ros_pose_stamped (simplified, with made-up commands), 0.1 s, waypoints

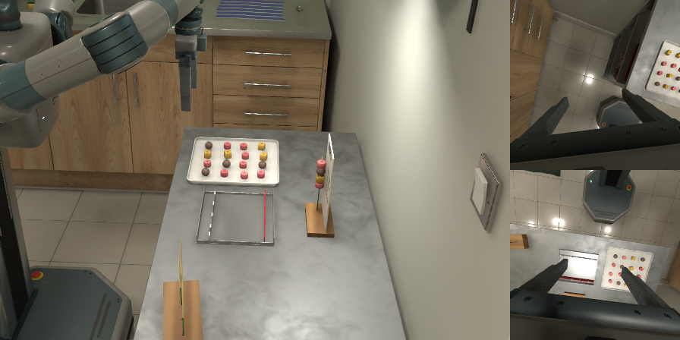R 517 -71 321, 0 0 -100, 0 100 0, 128. L 440 568 255, 10 -8 -99, 43 -90 11, 128. Base. Camera 695 -1573 1005, 0 86 -51, 100 2 3
right_pose: {position: {x: 0.5174, y: -0.0705, z: 0.3206}, orientation: {x: -0.001, y: -1.000, z: 0.001, w: 0.001}}
right_gripper: {position: 0.1280}
left_pose: {position: {x: 0.4405, y: 0.5680, z: 0.2547}, orientation: {x: 0.973, y: 0.223, z: 0.039, w: 0.050}}
left_gripper: {position: 0.1280}
base: {forward: 0.0000, left: 0.0000, turn_left: 0.000}

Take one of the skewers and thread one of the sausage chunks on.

right_pose: {position: {x: 0.5170, y: -0.0708, z: 0.3211}, orientation: {x: -0.001, y: -1.000, z: 0.000, w: 0.000}}
left_pose: {position: {x: 0.4240, y: 0.5700, z: 0.2183}, orientation: {x: 0.956, y: 0.276, z: 0.029, w: 0.092}}
base: {forward: 0.0004, left: 0.0006, turn_left: 0.000}
